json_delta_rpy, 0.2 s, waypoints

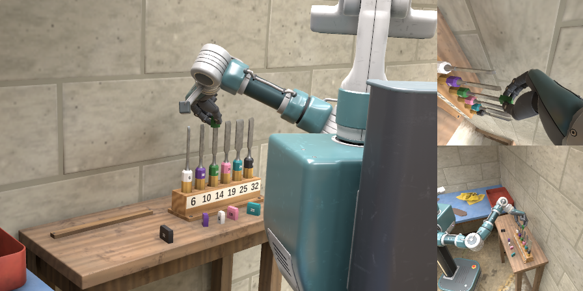R 674 72 235, 39 -59 -71, 84 54 1, 7, tips 15 34 124, 24 57 125, 6 57 125, -10 42 56, -22 42 51. Base. Camera -673 382 502, 94 -23 -24, -22 -97 5

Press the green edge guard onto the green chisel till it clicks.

{"arm": {"position": {"x": -0.3, "y": -1.2, "z": -12.6}, "rotation": {"roll": 0.7, "pitch": -0.2, "yaw": 1.3}, "grip": 0.00, "thumb": {"thumb_x": 0.7, "thumb_y": 11.2, "thumb_z": -3.4}, "index": {"index_x": -1.1, "index_y": -5.4, "index_z": -1.9}, "middle": {"middle_x": -0.4, "middle_y": -5.6, "middle_z": -2.4}, "ring": {"ring_x": -0.2, "ring_y": 0.2, "ring_z": -0.1}, "little": {"little_x": 0.4, "little_y": 0.0, "little_z": -0.2}}, "base": {"forward": 0.1, "left": -0.1, "turn_left": 0.0}}
